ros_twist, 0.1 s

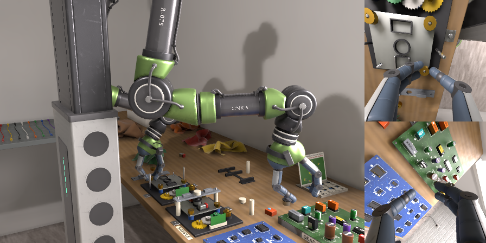R 329 -364 948, 35 -20 -91, 76 -51 41, 37, tips 0 -28 145, 12 27 146, -12 26 146. L 152 194 843, 0 0 -100, -100 0 0, 14, tips 0 17 145, 12 -12 147, -12 -16 146. Base. Camera -331 -967 1330, 46 86 -22, 88 -47 -2

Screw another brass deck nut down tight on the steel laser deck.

right_twist: {linear: {x: 0.000, y: 0.000, z: 0.000}, angular: {x: 0.00, y: 0.00, z: 0.00}}
right_gripper: {position: 0.037}
right_thumb: {thumb_x: 0.000, thumb_y: 0.000, thumb_z: 0.000}
right_index: {index_x: 0.000, index_y: 0.000, index_z: 0.000}
right_middle: {middle_x: 0.000, middle_y: 0.000, middle_z: 0.000}
left_twist: {linear: {x: 0.005, y: 0.004, z: 0.002}, angular: {x: -0.01, y: -0.01, z: -2.05}}
left_gripper: {position: 0.003}
left_thumb: {thumb_x: 0.000, thumb_y: -0.044, thumb_z: -0.020}
left_index: {index_x: 0.000, index_y: 0.037, index_z: -0.024}
left_middle: {middle_x: 0.000, middle_y: 0.034, middle_z: -0.015}
cmd_vel: {linear: {x: 0.000, y: 0.000}, angular: {z: 0.00}}
